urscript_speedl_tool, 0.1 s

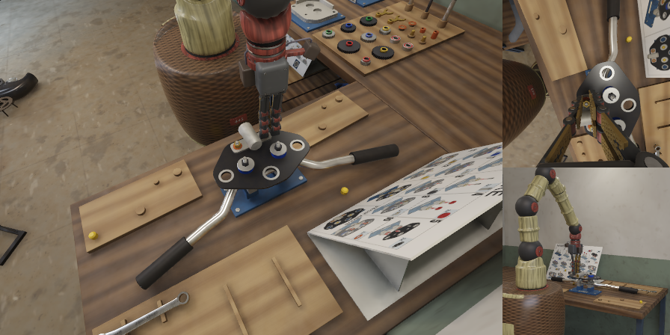R 7 430 413, -1 100 0, 27 1 -96, 13. Camera 1422, -6 82 57, 100 7 0

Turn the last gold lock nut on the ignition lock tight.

speedl(in_tool([-0.002, 0.000, 0.000, -0.04, 0.00, -0.08]), a=5)
rq_move(201)
